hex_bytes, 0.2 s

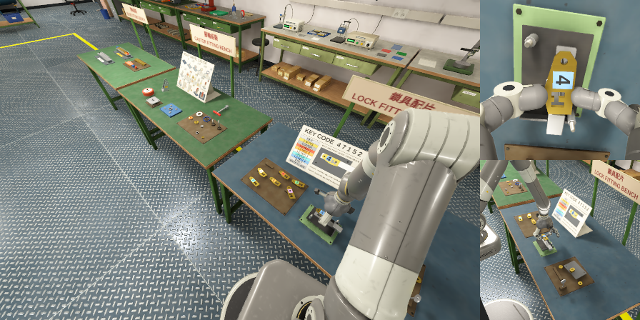R 415 823 341, -1 100 2, 63 -1 78, 23, tips 0 -25 158, 30 95 176, 0 21 160, -30 95 176. Base. Camera 901, 0 77 64, 100 0 0

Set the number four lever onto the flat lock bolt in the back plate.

7A780589B7EB7F48D1F22800800800800800800800800800800800800800800800
